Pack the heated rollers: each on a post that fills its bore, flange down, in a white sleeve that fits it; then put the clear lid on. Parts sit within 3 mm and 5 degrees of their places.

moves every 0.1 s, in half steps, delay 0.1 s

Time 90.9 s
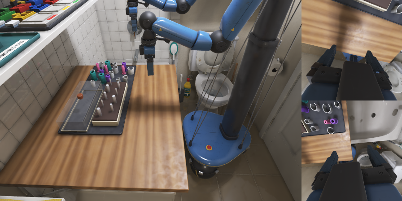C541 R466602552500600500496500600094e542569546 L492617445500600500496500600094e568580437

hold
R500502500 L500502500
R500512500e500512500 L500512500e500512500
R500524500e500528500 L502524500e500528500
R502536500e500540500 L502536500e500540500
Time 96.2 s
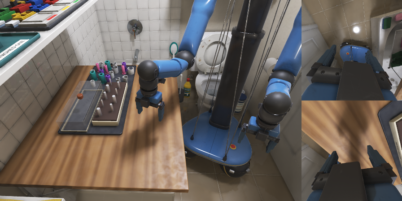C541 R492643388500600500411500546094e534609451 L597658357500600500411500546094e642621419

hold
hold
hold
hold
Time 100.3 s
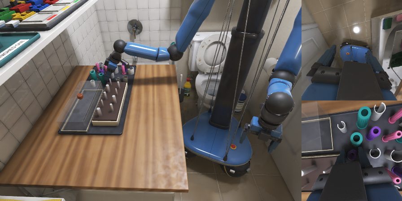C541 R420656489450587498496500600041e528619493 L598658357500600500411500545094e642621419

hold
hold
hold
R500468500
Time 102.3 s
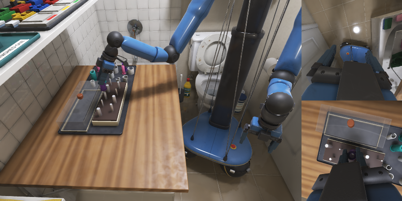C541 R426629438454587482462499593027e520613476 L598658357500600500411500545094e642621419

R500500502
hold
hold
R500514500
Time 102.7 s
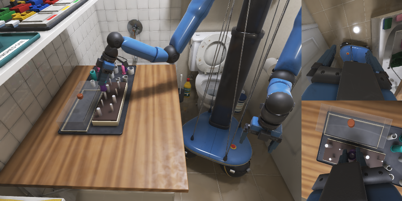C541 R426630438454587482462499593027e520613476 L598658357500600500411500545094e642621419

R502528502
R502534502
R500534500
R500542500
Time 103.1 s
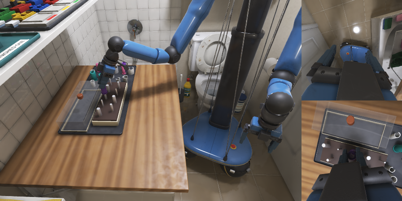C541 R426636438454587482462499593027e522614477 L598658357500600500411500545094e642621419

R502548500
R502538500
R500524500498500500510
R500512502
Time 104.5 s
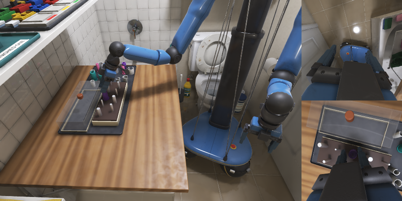C541 R426639438454587481463500593037e523615477 L598658357500600500411500545094e642621419

R511470575500530500500
R511498587500534500500
R512510593500536500500
R512512593500538500500
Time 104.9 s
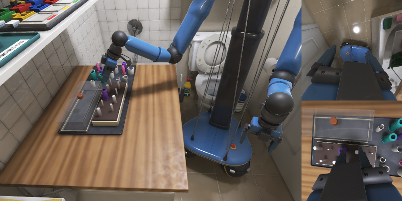C541 R428632453451587491482500598040e525616481 L598658357500600500411500545094e642621419

R512512591500538500500
R515512589502536500500
R515512589502536500500
R514512591500536500500
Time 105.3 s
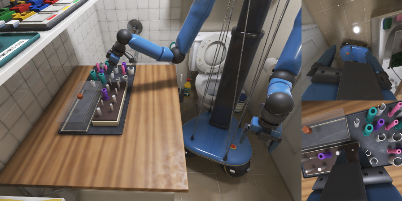C541 R431634473450586505511500599040e530620486 L598658357500600500411500545094e642621419

R514510591500536500500
R514512591500536500500
R514512591500536500500
R515512589502536498500
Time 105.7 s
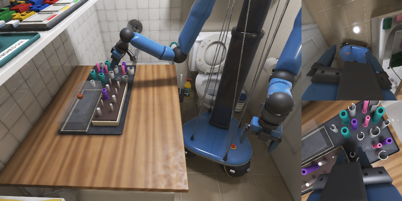C541 R435637494453587518538501593040e534621491 L598658357500600500411500545094e642621419

R517510590502538498500
R517510590500538500500
R517512590500536500500
R515512585502534500500
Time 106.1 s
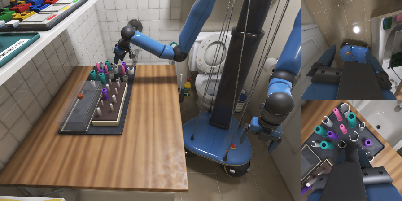C541 R438640514461587531562500578040e534621495 L598658357500600500411500545094e643621419

R512512569502528500500
R509516550500520500500
R506514525500510500500
R503510507
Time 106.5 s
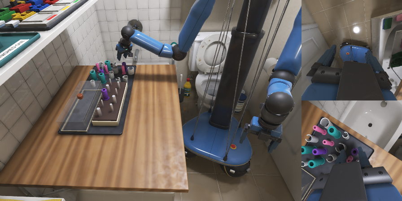C541 R441643529468587538577500563040e534621498 L598658357500600500411500545094e643621419

hold
R500500500
hold
hold
R500516500
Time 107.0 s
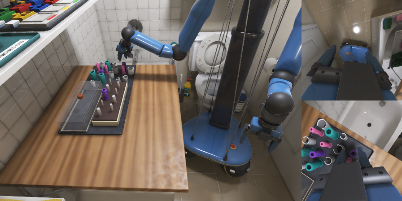C541 R442644530469587539578500562040e534621498 L598658357500600500411500545094e642621419

R500534500
R502544500
R500544500500502500483
R500532500
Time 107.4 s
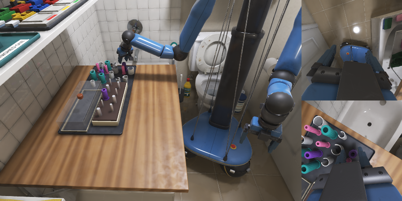C541 R442651530469587539578500562040e536622498 L598658357500600500411500545094e642621419

R500516500
R500506500
hold
hold
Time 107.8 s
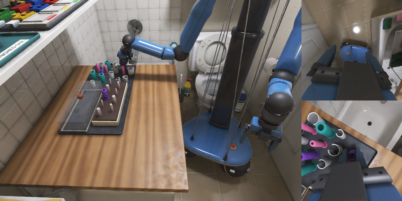C541 R442655530469587539579500562027e537622498 L598658357500600500411500545094e642621419

hold
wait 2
R502470500
R500436498500498500500
R498412488500494500500
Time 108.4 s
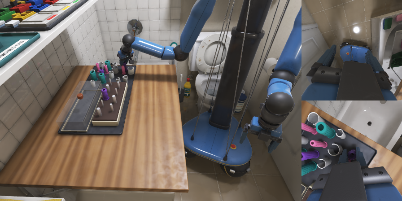C541 R442655530469587539579500562027e537622498 L598658357500600500411500545094e643621419

R500410472500490500500
R499434441500480500500
R497466415500470500500
R495482402500464500500
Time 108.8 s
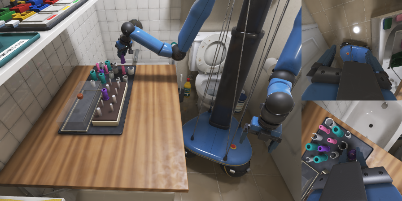C541 R441636523465587536573500569027e533621497 L598658357500600500411500545094e642621419

R495490400500464500500
R497492400500464500500
R497490400498464500500
R497488400498464500500
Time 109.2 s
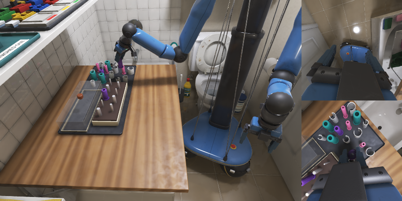C541 R440633501457586526551500586027e535622492 L598658357500600500411500545094e642621419

R497488402500464500500
R497490400500462500500
R499490401498464500500
R499490401498464500500
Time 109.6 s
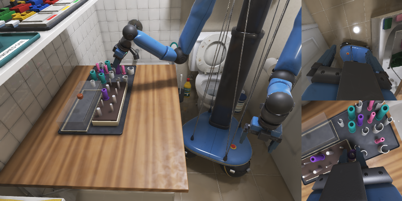C541 R439630479452586513525499597027e534621487 L598658357500600500411500545094e642621419

R499490401500464500500
R499488401500464500500
R499488401500464500500
R499490401498464500500
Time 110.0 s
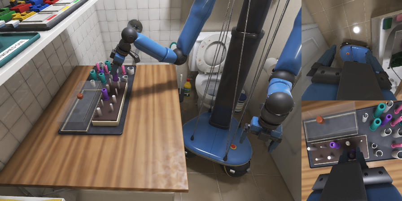C541 R439628457450587500498499600027e532619481 L598658357500600500411500545094e642621419

R501490401498464500500
R501488401500464500500
R501488401500464500500
R503490403498464500500
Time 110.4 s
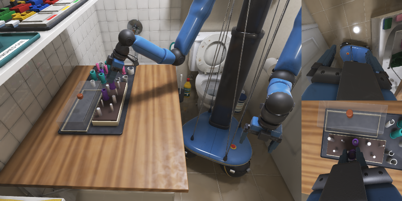C541 R439626434452587486471499596027e528616475 L598658357500600500411500545094e642621419

R502494407498466500500
R501510429500474500500
R500524460500484500500
R500522484
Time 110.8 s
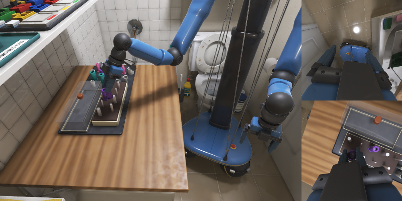C541 R439626415457587475449499586027e523612468 L598658357500600500411500545094e642621419

R501512496
R502504502
hold
hold
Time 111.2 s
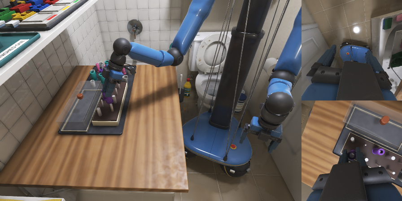C541 R439629413458587473446500584027e524613468 L598658357500600500411500545094e642621419

R500500500
R500502500
R502514500
R502526500
R500532500
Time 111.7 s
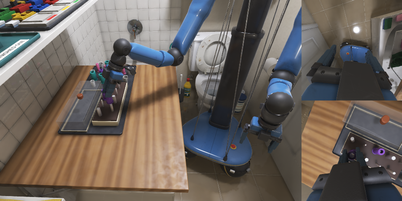C541 R439631413458587473446500584027e525613468 L598658357500600500411500545094e642621419

R500534502
R502542502
R500548500
R500538500500498502500
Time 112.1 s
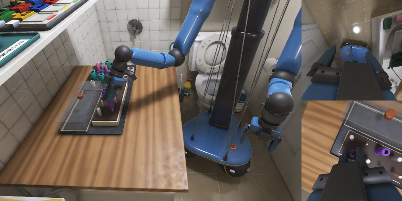C541 R439639413458587473446500584027e527615469 L598658357500600500411500545094e643621419

R500526500500498500510
R500514502500500500500
R500506500
hold
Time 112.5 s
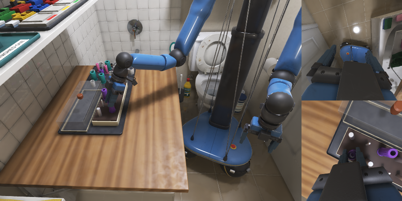C541 R439645413458587473446500584027e529616471 L598658357500600500411500545094e643621419

R500500500
hold
hold
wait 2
R500466502
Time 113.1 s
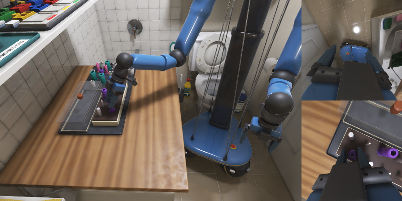C541 R439646413458587473446500584037e529616471 L598658357500600500411500545094e642621419

R500434510500502500495
R499442544500510500500
R499468583500518500500
R500490605500522500500
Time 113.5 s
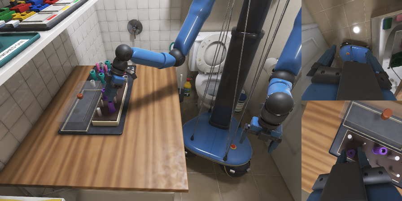C541 R439636417457586475449500586033e527615471 L598658357500600500411500545094e642621419

R499502613500522500500
R498510615500524500500
R499510613500524500500
R501510611500524500500
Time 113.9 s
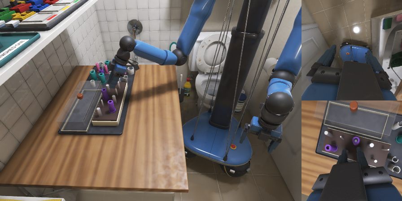C541 R439635441453586482464500593032e533620480 L598658357500600500411500545094e642621419

R501510611500524500500
R501510613500524498500
R499508613502524498500
R499508613502524500500
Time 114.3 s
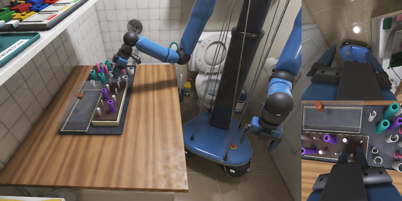C541 R439637466451587490481501598032e538622488 L598658357500600500411500545094e643621419

R499508611500522500500
R501510611500522500500
R501510611502524500500
R501508613502524500500
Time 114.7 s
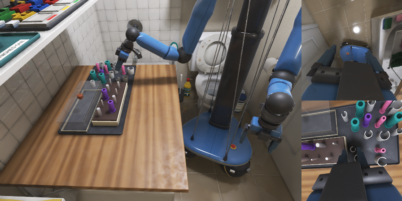C541 R440640491450587499499501600032e541623494 L598658357500600500411500545094e642621419

R501510609500524500500
R500512589500520500500
R500514563502514500500
R501514533
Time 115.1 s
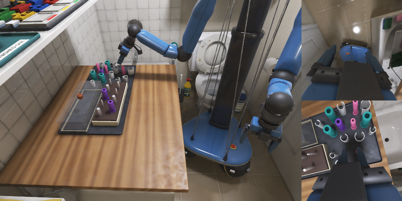C541 R440642514451587507516501599032e541624498 L598658357500600500411500545094e643621419

R500510510
hold
hold
R500500498
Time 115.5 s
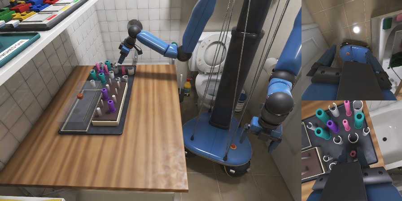C541 R440644518451587509518500598032e542624499 L598658357500600500411500545094e642621419

hold
R500502500
R500516498
R502534498
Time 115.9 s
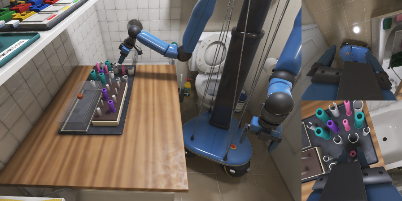C541 R440645518451586509518500598032e542624499 L598658357500600500411500545094e642621419

R502544498
R500544500500502500483
R500532500
R500516500
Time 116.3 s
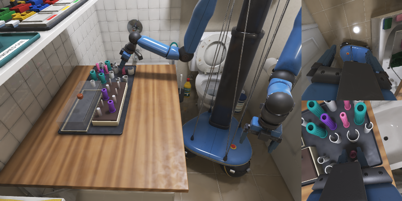C541 R440654518451587510519500598032e545624498 L598658357500600500411500545094e642621419

R502506500
hold
hold
hold
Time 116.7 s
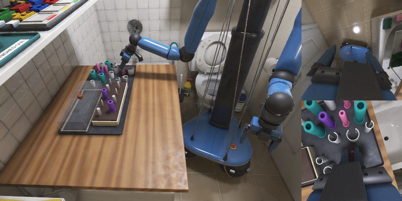C541 R440655518451586510519500598019e545625498 L598658357500600500411500545094e642621419

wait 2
R500472500
R501438496500498500500
R496416485500496500500
R495410469500494500500
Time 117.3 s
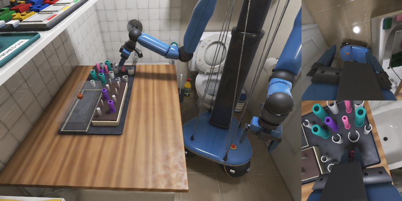C541 R440647517450586509518500598019e544624498 L598658357500600500411500545094e643621419

R492420446500490500500
R488440423500484500500
R486464409498480498500
R485480401498480498500
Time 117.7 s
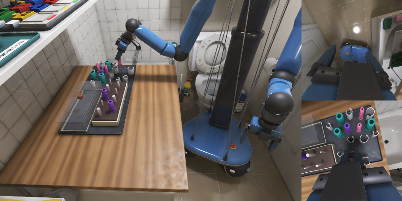C541 R438631504450586505509500600019e537622497 L598658357500600500411500545094e642621419

R483490398500480500500
R484492396500480502500
R486490397498478502500
R486490397498478500500
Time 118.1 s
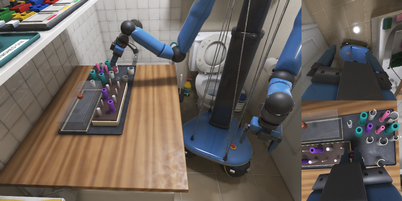C541 R434629481450586497494500600019e532620491 L598658357500600500411500545094e642621419

R486490397500480500500
R485490399500480500500
R485492399500478500500
R487492399498478500500
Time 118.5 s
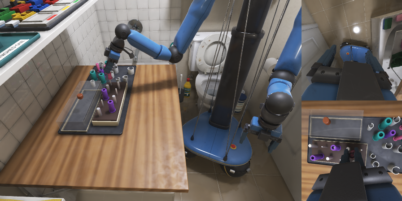C541 R431627458451587489478500598019e526617484 L598658357500600500411500545094e642621419

R488490397498480500500
R486490397500480500500
R485494401500480502500
R486498407498480502500
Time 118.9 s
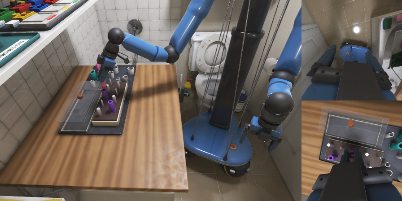C541 R427625435454587482463500593019e520612475 L598658357500600500411500545094e642621419

R491510430498486500500
R496522459500492500500
R499520482
R501510496500498500500
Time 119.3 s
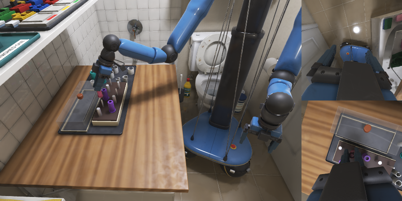C541 R425628422456587477454500589019e517609469 L598658357500600500411500545094e642621419

R500504502
hold
hold
hold
R502514500
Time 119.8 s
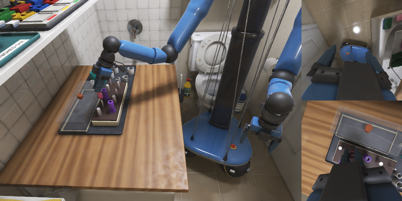C541 R425629422456587477454500589019e517609469 L598658357500600500411500545094e643621419

R502528502
R502534502
R500534500
R500540500
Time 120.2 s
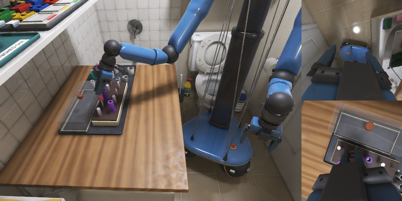C541 R426634422456587477454500589019e518610470 L598658357500600500411500545094e642621419

R500546500
R502540500
R502526500500500500510
R500512500
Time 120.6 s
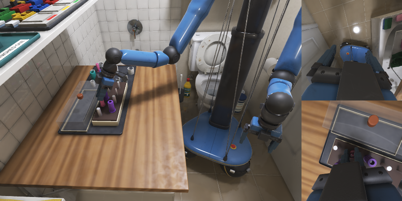C541 R425644422456587477454500589019e520612471 L598658357500600500411500545094e642621419

R500506500
hold
hold
hold
